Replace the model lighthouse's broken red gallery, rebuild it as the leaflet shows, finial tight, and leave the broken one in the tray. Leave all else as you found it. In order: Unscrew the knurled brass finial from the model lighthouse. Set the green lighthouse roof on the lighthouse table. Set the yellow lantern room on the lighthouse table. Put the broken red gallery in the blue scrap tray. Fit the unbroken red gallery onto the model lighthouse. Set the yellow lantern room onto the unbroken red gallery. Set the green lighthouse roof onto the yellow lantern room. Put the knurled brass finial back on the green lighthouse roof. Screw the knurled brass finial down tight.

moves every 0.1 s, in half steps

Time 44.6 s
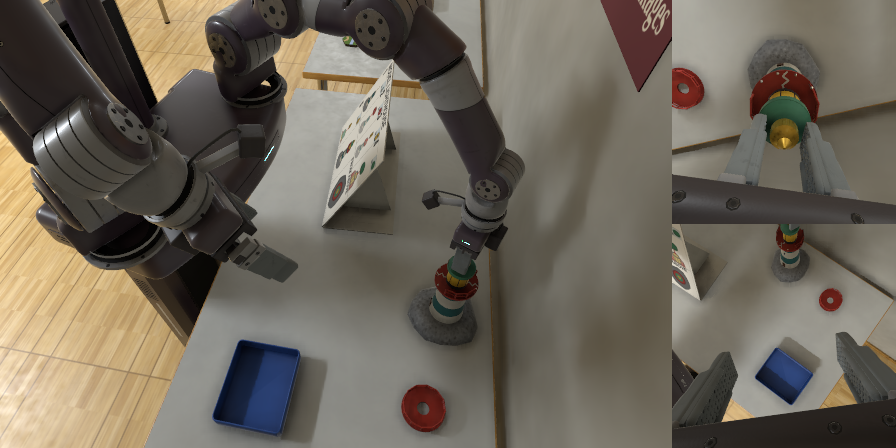C552 R477609326541588523556495418094e412518353 L558675362500600500565500576034e516569390

L498498500500604500500
L498498502500604500500
L498498502500606500500
L498498502500606500500
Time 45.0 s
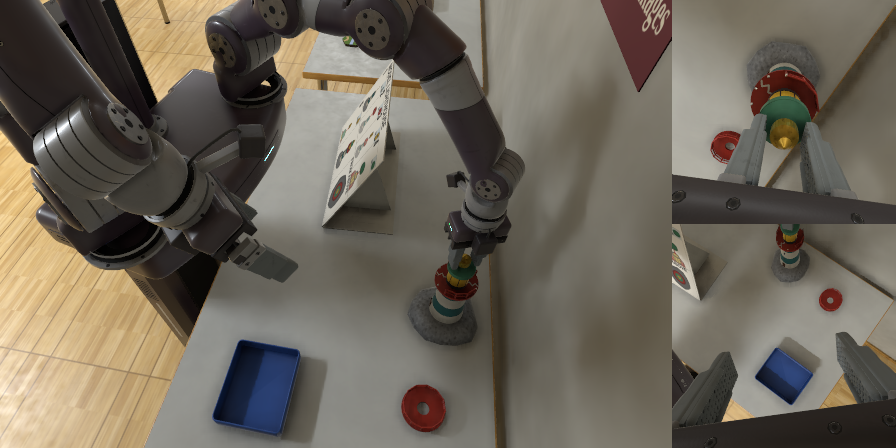C552 R477609326541588523556495418094e412518353 L558675362500600500600500506034e516569390

L498498500500604500500
L498498500500604500500
L500498500500604500500
L500498502500604500500
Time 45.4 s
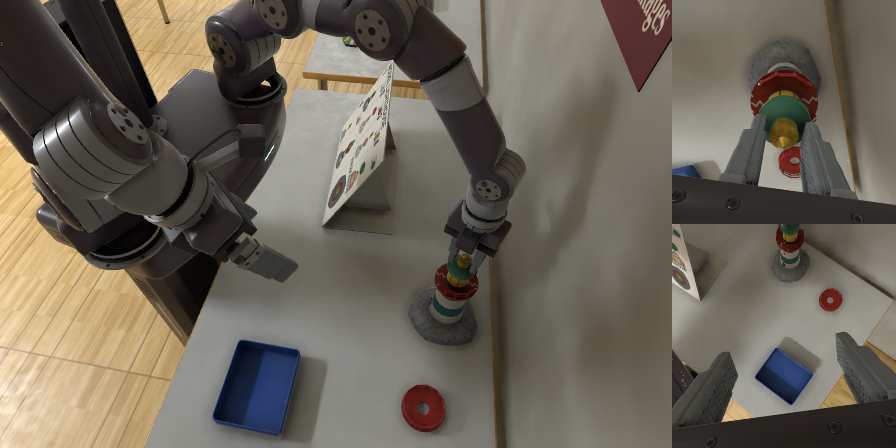C552 R477609326541588523556495418094e412518353 L558675362499600500574500432034e516570390

L498498502500604498500
L498498502498598498500
L498498500500562500500
hold
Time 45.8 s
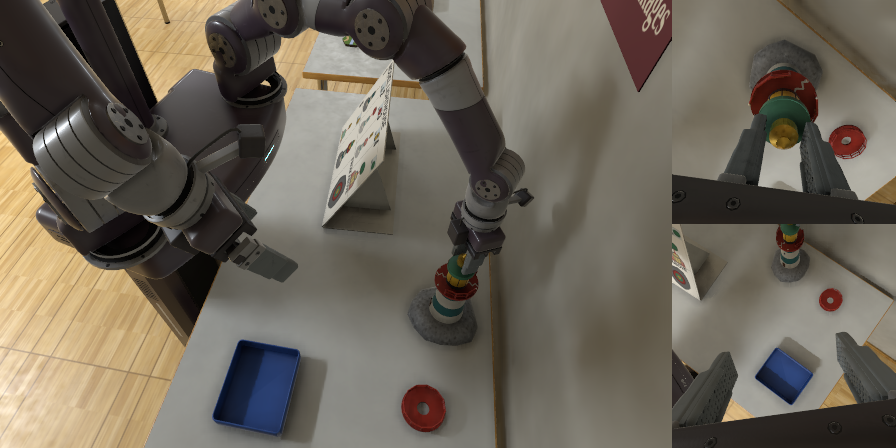C552 R477609326541588523556495418094e412518353 L558675362500600500526500403034e516570390

L498500500500502500500
L498498502500500500484
L498498502
hold
hold
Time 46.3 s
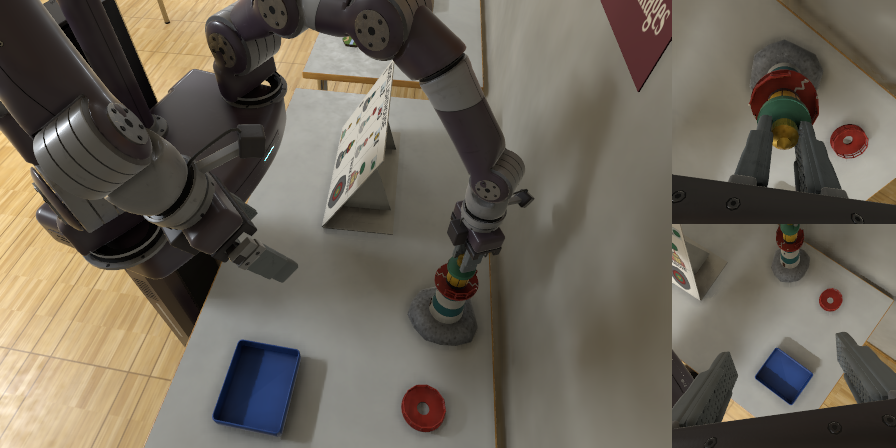C552 R477609326541588523556495418094e412518353 L558675362500600500525500403024e516570390

L498498500500492500500
L498498500500454500500
L498498500500416498500
L498498502500400498500
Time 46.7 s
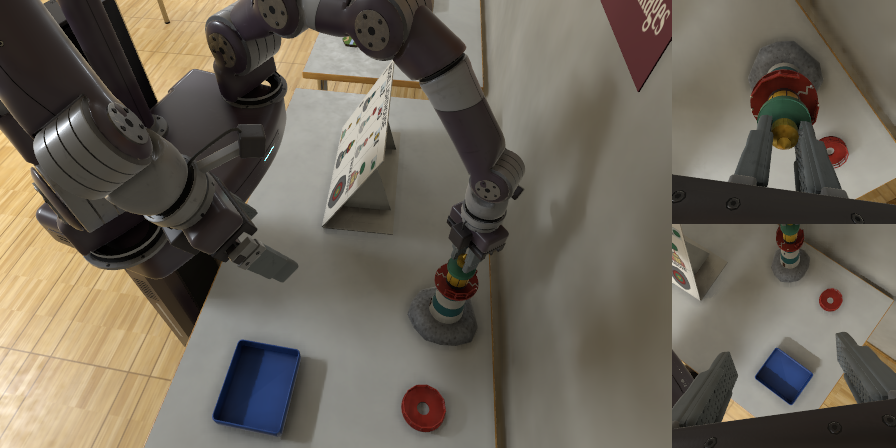C552 R477609326541588523556495418094e412518353 L558675362500600500547500412024e516570390

L498498502498396500500
L498498502498394500500
L498498502500394500500
L498498502500396500500
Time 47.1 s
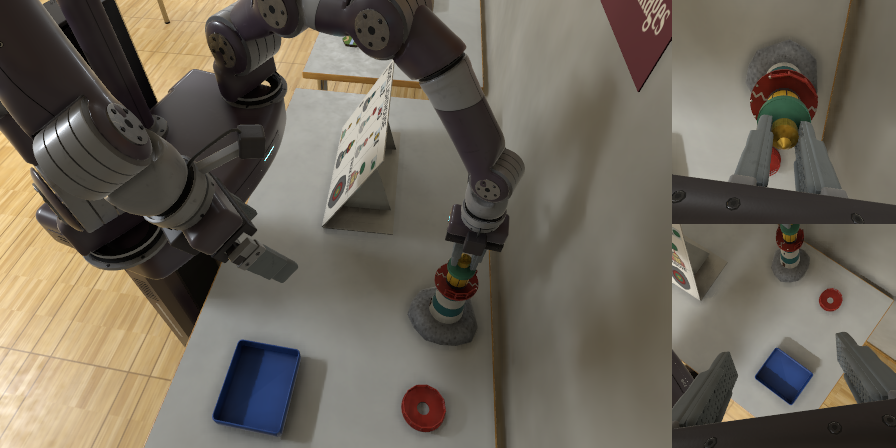C552 R477609326541588523556495418094e412518353 L558675362500600500598500482024e516570391

L498498502500394500500
L498498502500394500500
L498498502500394500500
L498498502500396500500
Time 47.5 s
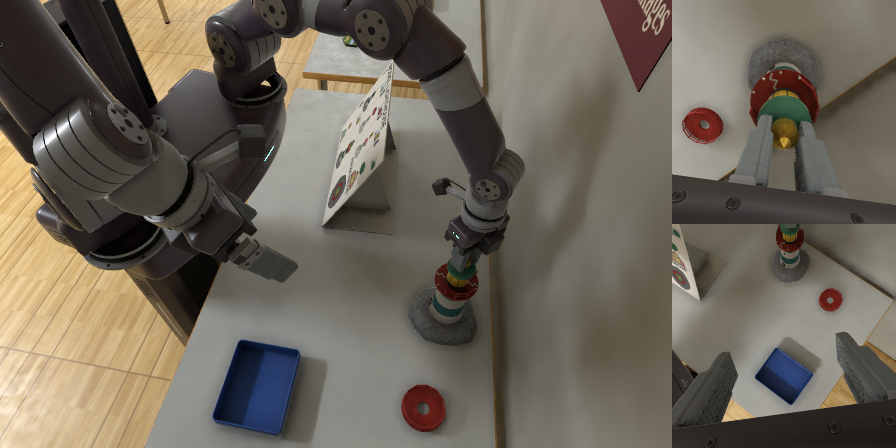C552 R477609326541588523556495418094e412518353 L558675362500600500586500550024e516570391

L498496500500396500500
L498496500500396500500
L498496500500396500500
L498496500500396500500
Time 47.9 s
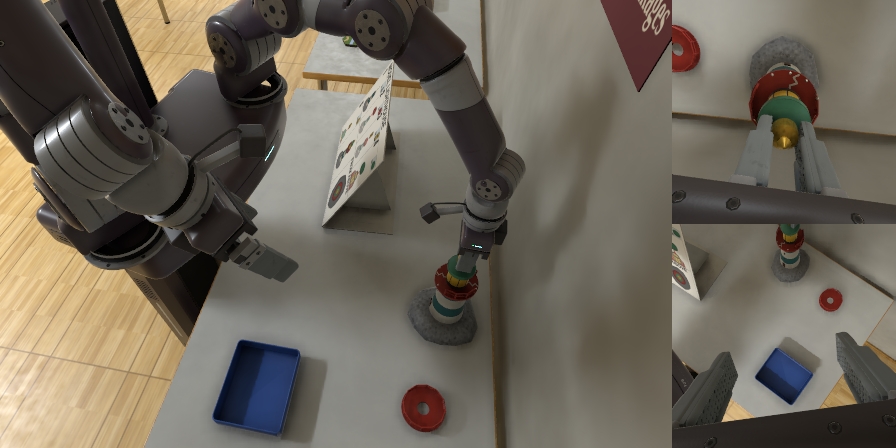C552 R477609326541588523556495418094e412518353 L558675362500600500514500599024e516570390

L498496500500394500500
L498496500500394500500
L498496500500396500500
L498496500500396500500
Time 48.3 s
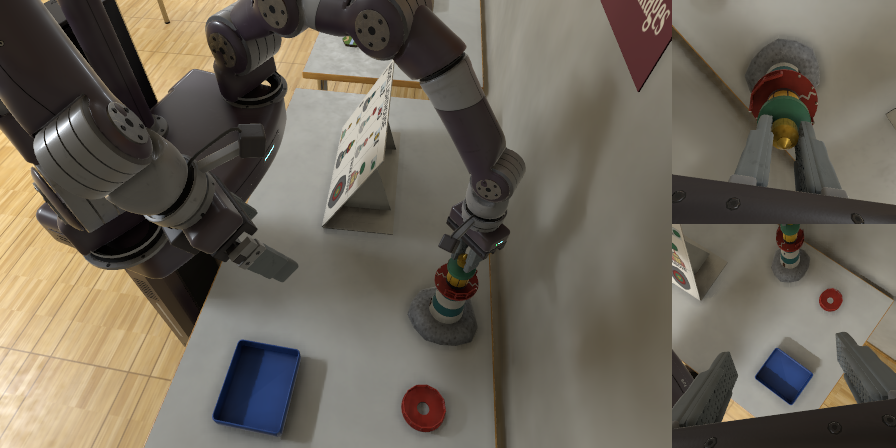C552 R477609326541588523556495418094e412518353 L558675362500600500447500585024e516570391

L498496500500394500500
L498496500500394500500
L498496500500396500500
L498496500500394500500
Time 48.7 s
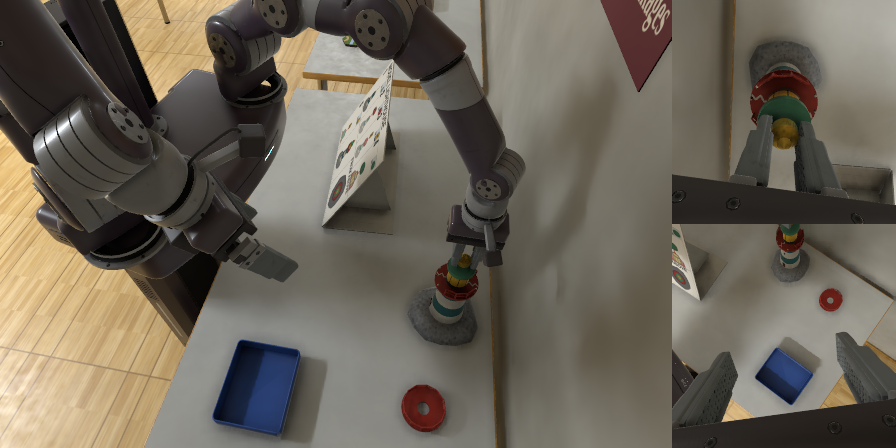C552 R477609326541588523556495418094e412518353 L558675362500600500401500511024e516570391

L498496500500394500500
L498496500500396500500
L498496500500404500500
L498496500500440500500
